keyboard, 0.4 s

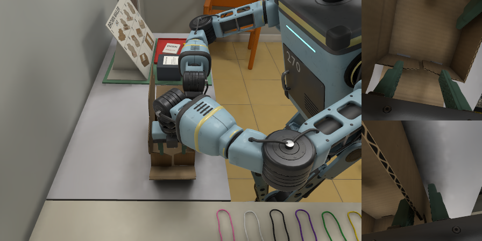R 47 704 671, 0 91 -41, 100 0 0, 22. L -20 652 575, 1 99 13, 100 -2 4, 58. Base. Camera 733, 1 67 74, 100 -1 0

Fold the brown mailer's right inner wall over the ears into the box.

R> d1 r38 w17
